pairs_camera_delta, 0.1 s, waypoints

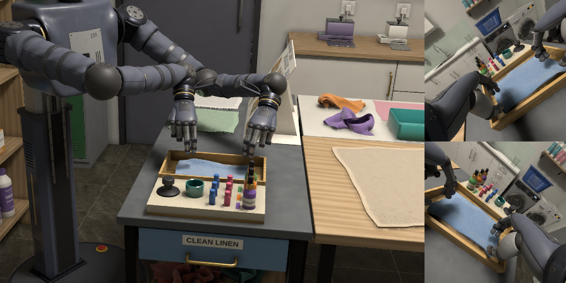R -62 17 1591, 3 96 28, 2 28 -96, 27, tips 15 25 125, 24 68 125, 6 68 126, -10 40 66, -22 39 59. L 108 29 1577, -21 96 20, 22 -15 96, 27, tips 15 -26 124, 23 -68 126, 7 -68 125, -10 -40 66, -21 -39 59. Base. Camera 689, 4 -93 -38

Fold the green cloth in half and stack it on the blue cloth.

R: position x=+1 y=-12 z=-4 grip=+1 thumb thumb_x=+0 thumb_y=-1 thumb_z=+0 index index_x=+0 index_y=+1 index_z=+0 middle middle_x=+0 middle_y=+0 middle_z=+0 ring ring_x=+0 ring_y=+0 ring_z=+0 little little_x=+0 little_y=+0 little_z=+0 | L: position x=+0 y=-13 z=-4 rotation rx=-0.2 ry=+0.0 rz=+0.0 grip=+1 thumb thumb_x=+0 thumb_y=+1 thumb_z=+0 index index_x=+0 index_y=+0 index_z=+0 middle middle_x=+0 middle_y=+0 middle_z=+0 ring ring_x=+0 ring_y=+0 ring_z=+0 little little_x=+0 little_y=+0 little_z=-1 | base forward=+0 left=+0 turn_left=+0.0
